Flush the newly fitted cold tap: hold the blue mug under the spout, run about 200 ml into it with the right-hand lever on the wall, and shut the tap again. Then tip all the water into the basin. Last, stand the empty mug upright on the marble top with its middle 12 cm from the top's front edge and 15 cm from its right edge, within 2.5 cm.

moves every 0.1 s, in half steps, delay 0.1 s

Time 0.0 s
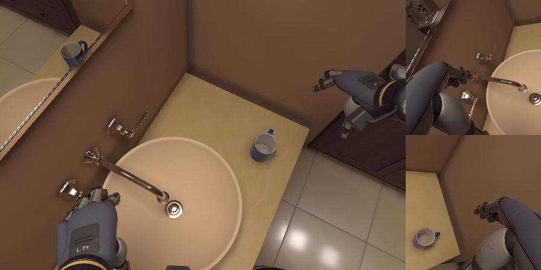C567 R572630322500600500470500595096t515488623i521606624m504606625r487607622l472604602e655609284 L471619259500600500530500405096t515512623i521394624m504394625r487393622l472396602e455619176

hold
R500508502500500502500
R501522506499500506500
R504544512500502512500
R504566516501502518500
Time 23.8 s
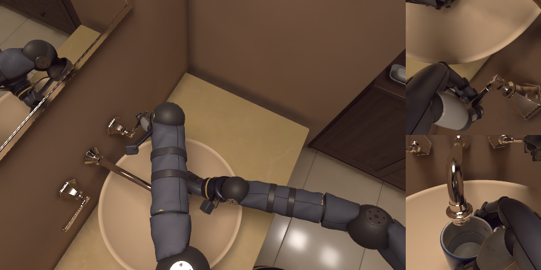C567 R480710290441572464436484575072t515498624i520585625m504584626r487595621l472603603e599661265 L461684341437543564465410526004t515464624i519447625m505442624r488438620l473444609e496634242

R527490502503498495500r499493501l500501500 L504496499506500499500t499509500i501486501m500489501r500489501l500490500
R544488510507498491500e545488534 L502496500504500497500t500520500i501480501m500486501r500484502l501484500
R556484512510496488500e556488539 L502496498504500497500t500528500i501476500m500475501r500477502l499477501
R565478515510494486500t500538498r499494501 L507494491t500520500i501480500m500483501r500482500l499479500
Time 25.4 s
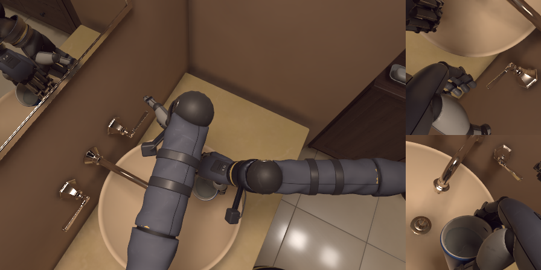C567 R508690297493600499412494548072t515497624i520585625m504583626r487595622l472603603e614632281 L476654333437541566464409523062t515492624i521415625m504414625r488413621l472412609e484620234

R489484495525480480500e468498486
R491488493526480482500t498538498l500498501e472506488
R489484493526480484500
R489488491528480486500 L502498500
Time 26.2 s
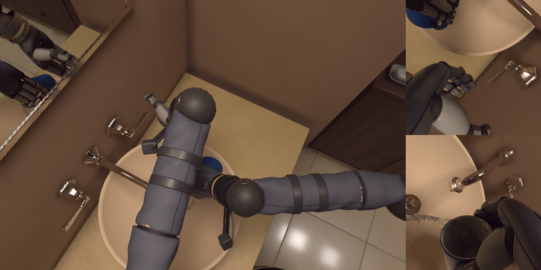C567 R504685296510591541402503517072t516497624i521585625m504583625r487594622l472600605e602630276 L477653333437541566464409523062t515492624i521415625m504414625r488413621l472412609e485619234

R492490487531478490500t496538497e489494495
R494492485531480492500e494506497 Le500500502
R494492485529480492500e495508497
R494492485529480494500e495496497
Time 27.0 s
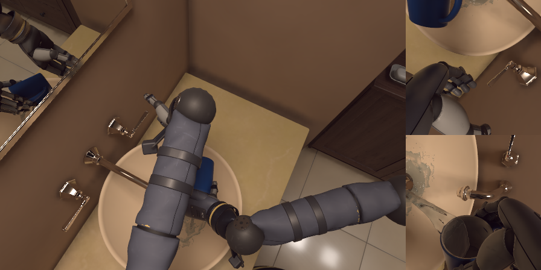C567 R501681291501565576401511492072t516497624i521585625m504583625r487594622l472600605e601631275 L477653333437541566464409523062t515492624i521415625m504414625r488413621l472412609e485618234

R502498486528482498500e506508503
R500498488524484499500e506520503
R501500490518488499500e506518503
R499498496510494501500e504512501 L500498500
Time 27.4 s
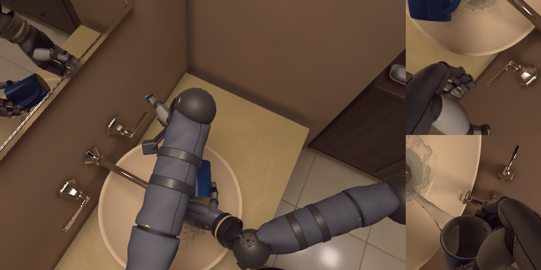C567 R500681289491549587403514481072t516497624i521584625m504583625r487594622l472600605e602634275 L477653333437541566464409523062t515492624i521415625m504414625r488413621l472412609e485618234

R500498498
hold
Rt494539497i500483499r500495501
hold
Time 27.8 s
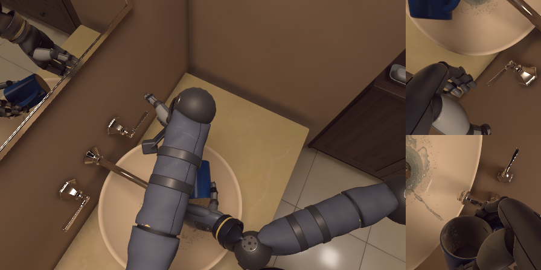C567 R500681289489547588403515480072t515497624i521584625m504583625r487595622l472599605e603635276 L477653333437541566464409523062t515492624i521415625m504414625r488413621l472412609e485618234

hold
hold
hold
hold
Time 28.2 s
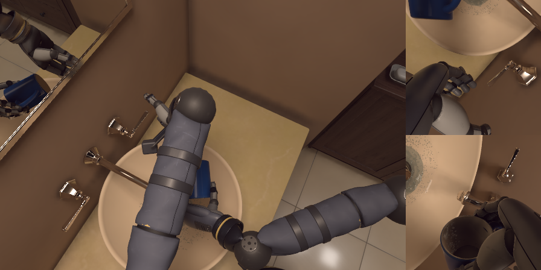C567 R500681289489547588403515480072t514497624i521584626m504583625r488595622l472599605e603635276 L477653333437541566464409523062t515492624i521415625m504414625r488413621l472412609e485618234

hold
hold
hold
Rr500495501l502501500
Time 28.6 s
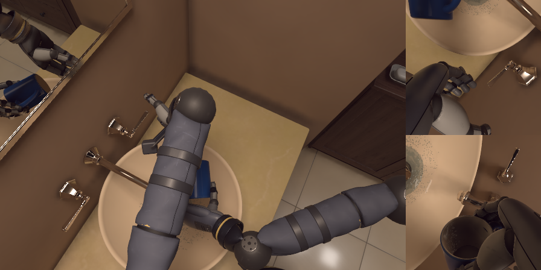C567 R500681289489547588403515480072t514497624i521584626m504583625r488596622l471599605e603635276 L477653333437541566464409523062t515492624i521415625m504414625r488413621l472412609e485618234

hold
Rl502502499
Rt497538497l501504498
hold
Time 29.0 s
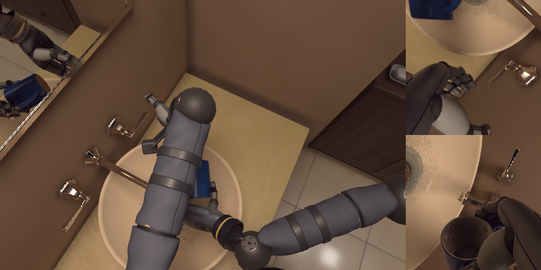C567 R500681289489547588403515480072t513497624i521585626m504584625r488597622l473601604e603635276 L477653333437541566464409523062t515492624i521415625m504414625r488413621l472412609e485618234

Rt498537498r499494501l499499501
hold
Rt499538498l499500500
hold
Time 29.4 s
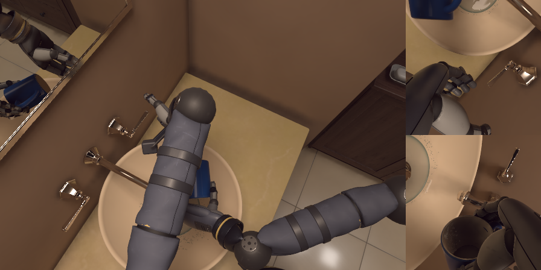C567 R500681289489547588403515480072t513497624i521585626m504584625r488597622l472602604e603635276 L477653333437541566464409523062t515492624i521415625m504414625r488413621l472412609e485618234

hold
hold
hold
R507496505496504503500
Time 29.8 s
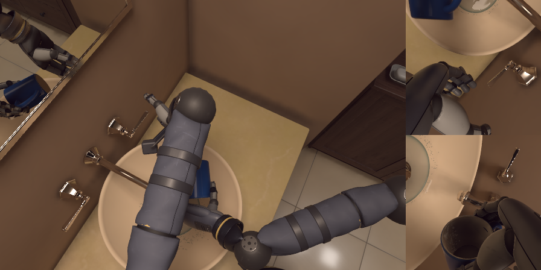C567 R500681289489547588403515480072t513497624i521585626m504584625r488597622l472603603e603635276 L477653333437541566464409523062t515492624i521415625m504414625r488413621l472412609e485618234

R514496512491508505500
R523496519483512510500
R530496524476516514500t500537498
R534496529474518516500
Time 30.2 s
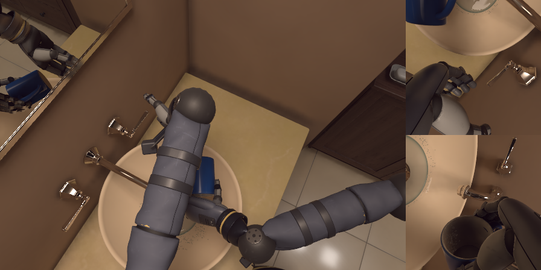C567 R504680293493557582401506487072t514497624i521585626m504584625r488597622l472603603e608636278 L477653333437541566464409523062t515492624i521415625m504414625r488413621l472412609e485618234

R534496529472520516500e537498517
R532496530472520516500e537476517
R532494530474520516500e534466515
R535496531474520516500e532460514
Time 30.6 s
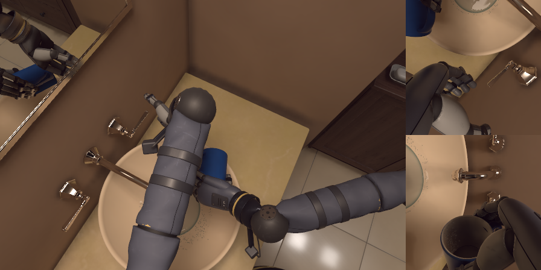C567 R511681298496571570400494500072t515497624i521585626m504583625r488596622l472603603e614635281 L477653333437541566464409523062t515492624i521415625m504414625r488413621l472412609e485619234

R537498531474520516500e536474513
R537500533476522517500
R537500533476524517500
R537502535478524517500
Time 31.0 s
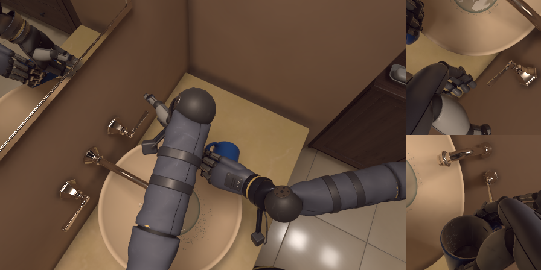C567 R519682306496584554404483521072t515497624i521585626m504583625r488596622l472603603e624632284 L477653333437541566464409523062t515492624i521415625m504414625r488413621l472412609e485619234

R537504535480524519500
R539508533480524519500
R539508535482526519500
R540510537484526518500
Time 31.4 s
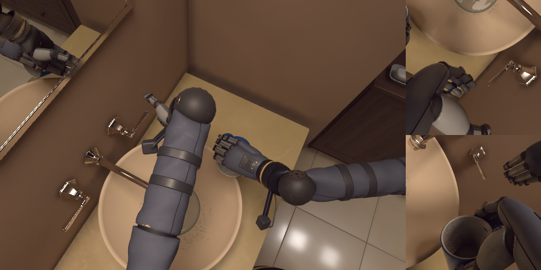C567 R526683312493590543411475538072t515497624i521585626m504583625r488596622l472603603e631636286 L477653333437541566464409523062t515492624i521415625m504414625r488413621l472412609e485619234

R538510537484528518500
R540512537484528518500
R540512537486528518500
R539514535487528520500
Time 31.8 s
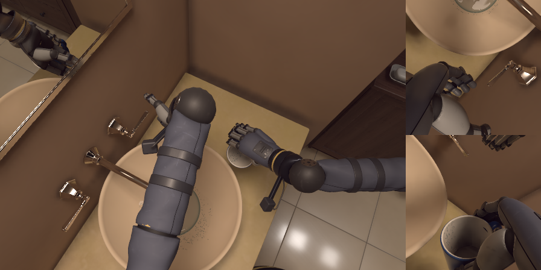C567 R535686320488594533425470559072t515497624i521585626m504583625r488596622l472603603e639641286 L477653333437541566464409523062t515492624i521415625m504414625r488413621l472412609e485619234

R542516537485528520500
R543522536483524521500
R545526536483522523500
R547532536481520523500
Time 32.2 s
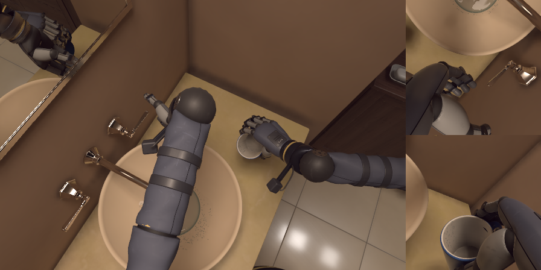C567 R544692329477595523446468578072t514497624i521585626m504583625r488596622l472603603e649649284 L477653333437541566464409523062t515492624i521415625m504414625r488413621l472412609e485619234

R549538535479516525500
R549542533480514527500e546542479
R549546533480512527500e543546476
R549548531478508529500
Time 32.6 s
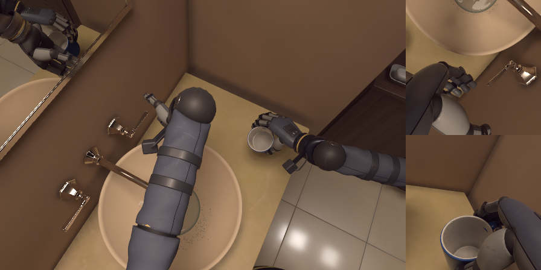C567 R553700335463592513459472587072t514497624i521585626m504583625r488596622l472603603e656655282 L477653333437541566464409523062t515492624i521415625m504414625r488413621l472412609e485618234

R549552530478506529500
R549552530480506529500
R546548528480504527500
R537538521483504521500
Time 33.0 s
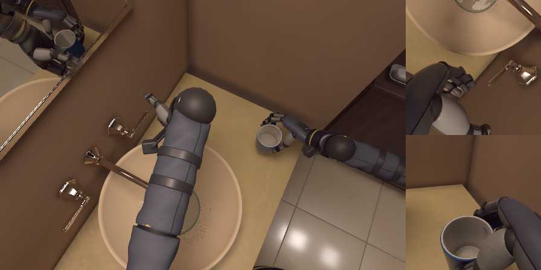C567 R562711342445583500468479593072t514497624i521585626m504583625r488596622l472603603e664662278 L477653333437541566464409523062t515492624i521415625m504414625r488413621l472412609e485618234

R527522516490504516500
R511510507495502509500
R504502501
hold
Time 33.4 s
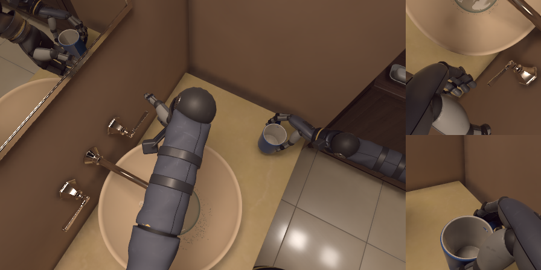C567 R567716345437577495472483594072t514497624i521585626m504583625r488597622l472603603e666661277 L477653333437541566464409523062t515492624i521415625m504414625r488413621l472412609e485618234

hold
Rt501537498m500491498r500495501
hold
hold
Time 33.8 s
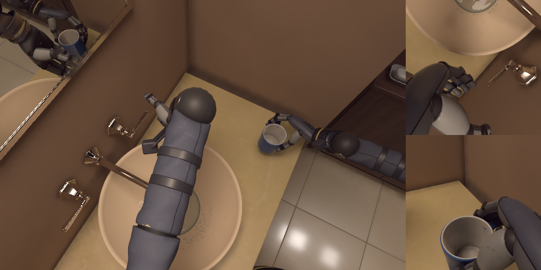C567 R567716344437577495472483594072t514497624i521585626m504584625r488597622l472603603e666661277 L477653333437541566464409523062t515492624i521415625m504414625r488413621l472412609e485618234

hold
hold
hold
R500510500498500500500
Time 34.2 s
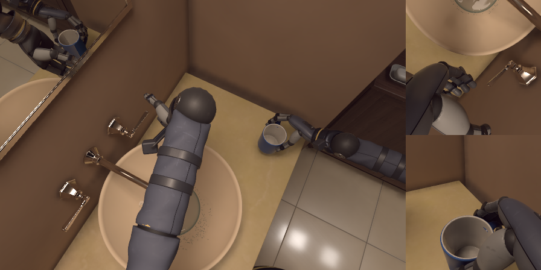C567 R567716344437577495472483594072t514497624i521585626m504584625r488597622l472603603e666661277 L477653333437541566464409523062t515492624i521415625m504414625r488413621l472412609e485618234

R500524500496500501500
R502532498496500501500
R502530500496500501500
R502526500
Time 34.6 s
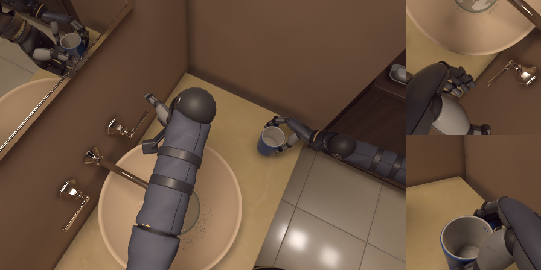C567 R567721344437577493472485595072t514497624i521585626m504584625r488597622l472603603e664661278 L477653333437541566464409523062t515492624i521415625m504414625r488413621l472412609e485618234

R502516500
R502508498
hold
hold
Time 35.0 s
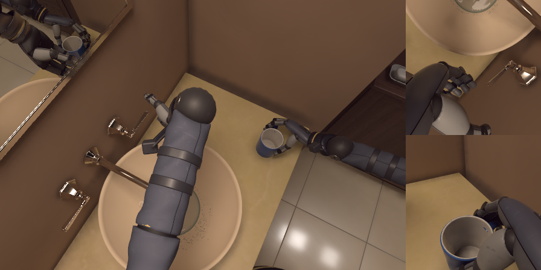C567 R567724344436577493472486595072t514497624i521585626m504584625r488597622l472603603e662661278 L477653333437541566464409523062t515492624i521415625m504414625r488413621l472412609e485618234

hold
R500502500t501519501i500491500m500495499r500497501
Rt499500500i500500501m500500501r500500501
Rt500499500i500501500m500502500r500501500
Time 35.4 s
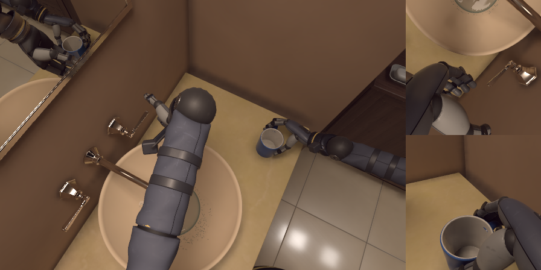C567 R567725344436577493472485595073t515497624i521585626m504584625r488597623l472603603e662661278 L477653333437541566464409523062t515492624i521415625m504414625r488413621l472412609e485618234

Rt499498500i500502500m500503500r500502500
Rt500497500i500504499m500504499r500503500
Rt500494500i500512500m500512500r500504500
Rt501493499i500515500m500519500r499507499l500501499
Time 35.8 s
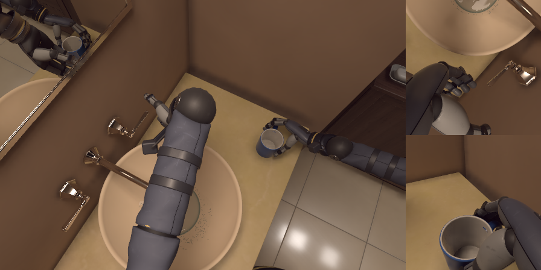C567 R567725344437577493472486595084t514492624i521592626m504590625r488602623l472603603e662661278 L477653333437541566464409523062t515492624i521415625m504414625r488413621l472412609e485618234

Rt501496499m500516500r499505499
Ri500507499
Ri500504499l500501500
hold
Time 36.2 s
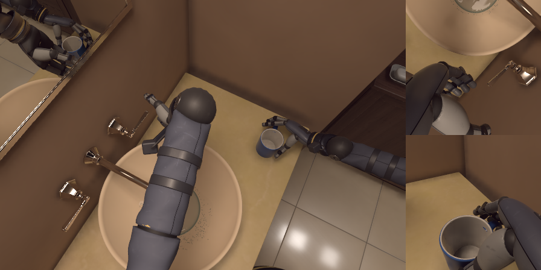C567 R567725344437577493472486595096t515488623i521605625m504606626r487607622l472604602e662661278 L477653333437541566464409523062t515492624i521415625m504414625r488413621l472412609e485618234

hold
hold
hold
hold
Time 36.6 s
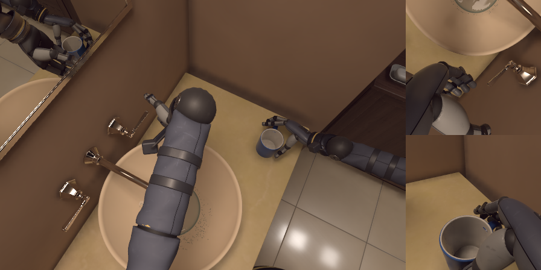C567 R567725344437577493472486595096t515488623i521606624m504606625r487607622l472604602e662661278 L477653333437541566464409523062t515492624i521415625m504414625r488413621l472412609e485618234

hold
R500494500
R500482500
R500470500
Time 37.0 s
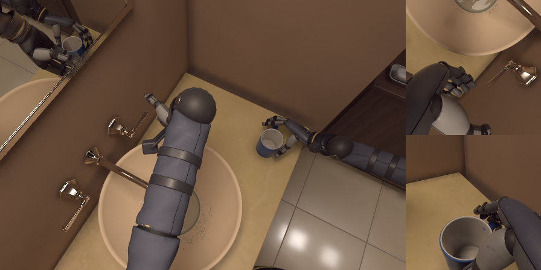C567 R567724344437577493472486595096t515488623i521606624m504606625r487607622l472604602e662661278 L477653333437541566464409523062t515492624i521415625m504414625r488413621l472412609e485618234

R500458498
R506452499
R515450504
R527450506
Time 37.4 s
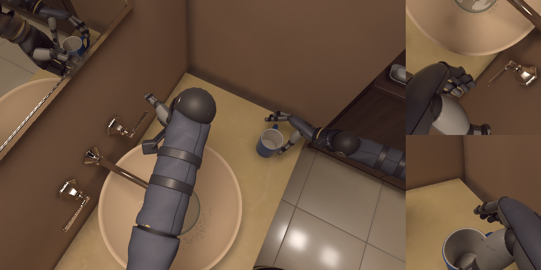C567 R568715344437577493472486595096t515488623i521606624m504606625r487607622l472604602e665659278 L477653333437541566464409523062t515492624i521415625m504414625r488413621l472412609e485618234

R542446510
R546444512
R544448510
R537458507
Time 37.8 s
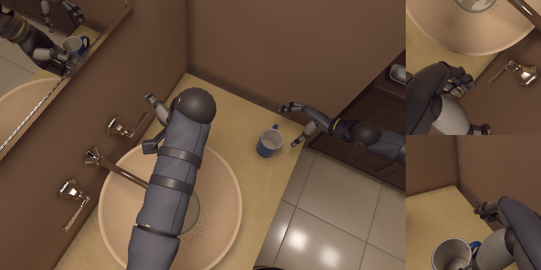C567 R576703347437577493472486595096t515488623i521606624m504606625r487607622l472604602e673651279 L477653333437541566464409523062t515492624i521415625m504414625r488413621l472412609e485618234

R527470504
R515482504
R504492501
hold
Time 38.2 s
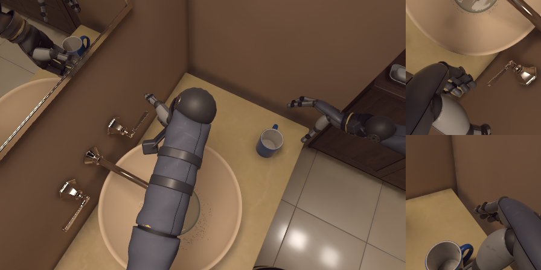C567 R581698348437577493472486595096t515488623i521606624m504606625r487607622l472604602e678647278 L477653333437541566464409523062t515492624i521415625m504414625r488413621l472412609e485618234

hold
hold
hold
hold
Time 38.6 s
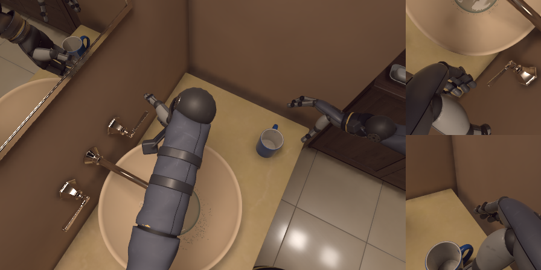C567 R581698348437577493472486595096t515488623i521606624m504606625r487607622l472604602e678647277 L477653333437541566464409523062t515492624i521415625m504414625r488413621l472412609e485618234

hold
hold
hold
hold
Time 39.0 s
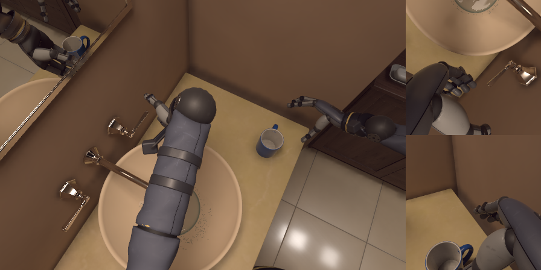C567 R581698348437577493472486595096t515488623i521606624m504606625r487607622l472604602e678647277 L477653333437541566464409523062t515492624i521415625m504414625r488413621l472412609e485618234

hold
hold
hold
hold
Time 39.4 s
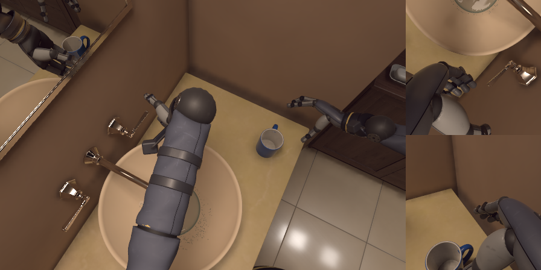C567 R581698348437577493472486595096t515488623i521606624m504606625r487607622l472604602e678647277 L477653333437541566464409523062t515492624i521415625m504414625r488413621l472412609e485618234

hold
hold
hold
hold
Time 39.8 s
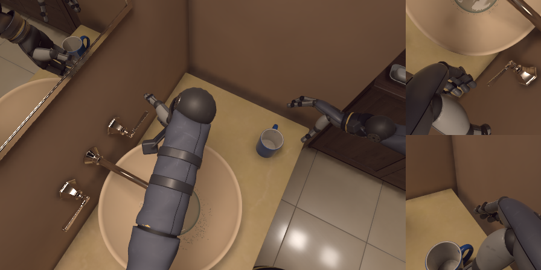C567 R581698348437577493472486595096t515488623i521606624m504606625r487607622l472604602e678647277 L477653333437541566464409523062t515492624i521415625m504414625r488413621l472412609e485618234

hold
hold
hold
hold
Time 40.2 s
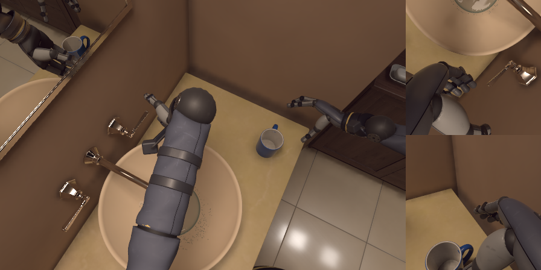C567 R581698348437577493472486595096t515488623i521606624m504606625r487607622l472604602e678647277 L477653333437541566464409523062t515492624i521415625m504414625r488413621l472412609e485618234

done
